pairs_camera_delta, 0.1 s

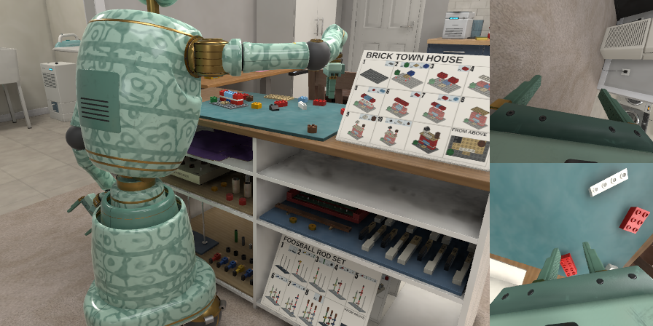R 329 -267 1472, 0 94 35, 2 -35 94, 43. L -687 243 1582, -76 62 20, -63 -78 5, 110. Base. Camera 1148, -1 -93 -36

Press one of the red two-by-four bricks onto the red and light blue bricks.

R: position x=+48 y=+17 z=-13 rotation rx=-0.1 ry=-4.2 rz=-2.1 | L: position x=+0 y=+0 z=+0
